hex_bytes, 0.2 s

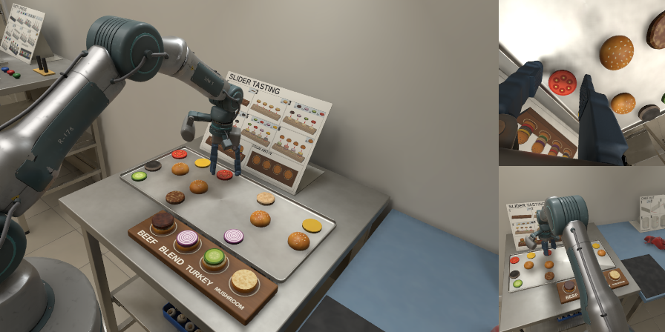R -71 607 952, -11 99 -1, -99 -11 -2, 61. Base. Camera 648, 3 52 85, 100 -6 0

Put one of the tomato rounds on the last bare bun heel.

7FE7EE8BD800800800530800800800
